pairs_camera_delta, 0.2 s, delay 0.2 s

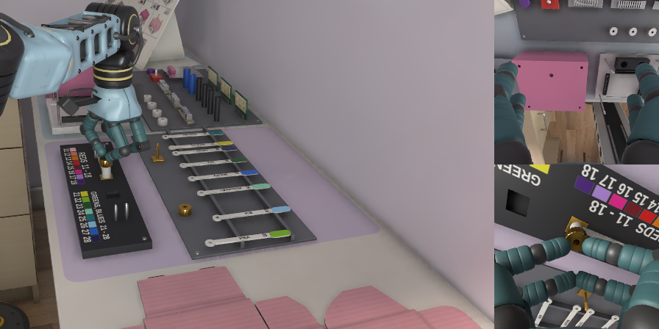R -218 -6 907, -8 90 43, -71 -35 61, 9, tips 19 -12 109, 19 13 109, -19 5 108, -19 -7 108. L -273 -400 1240, -8 90 43, 38 42 -82, 112, tips 19 66 131, 19 -66 131, -19 -66 131, -19 66 131. Base. Camera 1216, 8 -90 -43

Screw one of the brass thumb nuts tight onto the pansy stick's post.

R: position x=+4 y=+9 z=-18 rotation rx=-5.1 ry=+59.8 rz=+28.5 grip=-9 thumb thumb_x=+0 thumb_y=+4 thumb_z=-3 index index_x=+0 index_y=-6 index_z=-4 middle middle_x=+0 middle_y=-4 middle_z=-3 ring ring_x=+0 ring_y=+4 ring_z=-3 | L: position x=+0 y=+0 z=+0 rotation rx=-0.1 ry=+0.0 rz=+0.0 | base forward=+0 left=+0 turn_left=+0.0
